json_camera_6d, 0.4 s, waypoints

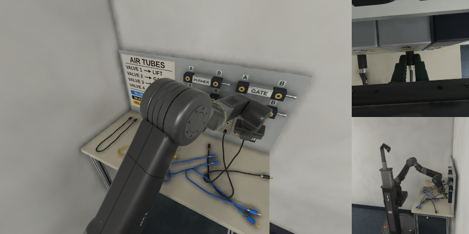R 324 96 712, 20 48 86, 90 26 -35, 13. Base. Head -63 37. Camera 1416, 0 -80 -60
{"arm": {"position": [0.324, 0.096, 0.712], "rotation": [0.392, -0.840, 0.375, 0.898, 0.260, -0.355], "gripper": 0.013}, "base": [0.000, 0.000, 0.000], "head": [-1.101, 0.648]}

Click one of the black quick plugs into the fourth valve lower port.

{"arm": {"position": [0.322, 0.097, 0.709], "rotation": [0.393, -0.838, 0.379, 0.899, 0.264, -0.348], "gripper": 0.035}, "base": [0.000, 0.000, 0.000], "head": [-1.098, 0.648]}
